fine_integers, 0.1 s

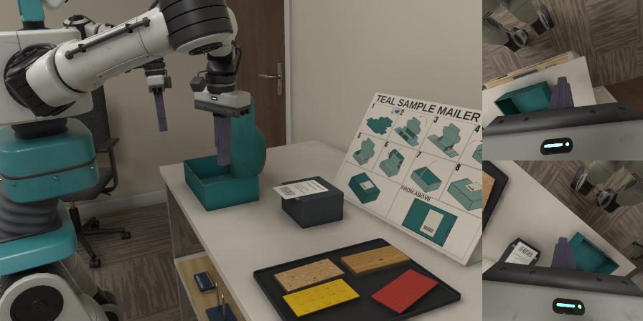R 396 -207 162, 0 7 -100, -35 94 7, 0. L 396 206 161, 0 -7 -100, 34 94 -6, 0. Base. Camera -4 -996 462, 47 82 -33, 86 -51 -5
39597,-20720,16225,-5485,30791,1158,0,39618,20633,16064,5408,30765,-1054,0,0,0,0

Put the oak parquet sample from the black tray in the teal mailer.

41028,-23844,16174,-4606,30803,973,4000,39626,20606,16068,5410,30767,-1047,0,5,2,-3
